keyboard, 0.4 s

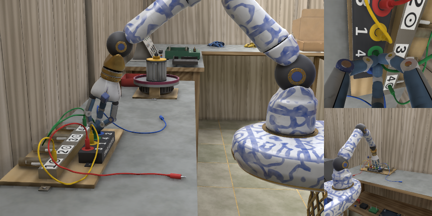R -192 357 1128, -29 96 1, -86 -27 44, 1, tips 0 -8 145, 9 2 145, -7 3 144. Base. Camera 441, 0 26 97, 100 0 0

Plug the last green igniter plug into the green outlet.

> r7 z21 thumb 0 -10 2 index 12 8 3 middle -13 8 3
